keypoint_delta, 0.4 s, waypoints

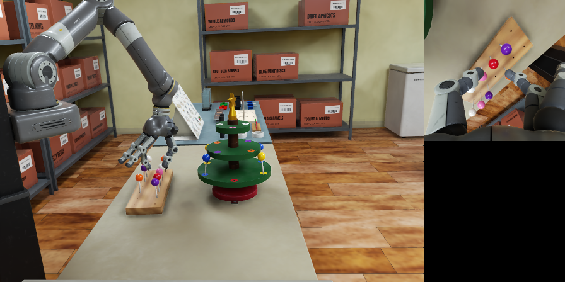R -218 445 1250, -15 98 -11, -77 -18 -61, 46, tips 0 -35 176, 30 124 157, 0 34 178, -30 123 158. Base. Camera 580, -1 28 96, 100 4 0

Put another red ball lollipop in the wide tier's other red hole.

R500506492496499495500500505t500500500i500500500m500500500r500503497 B500500500
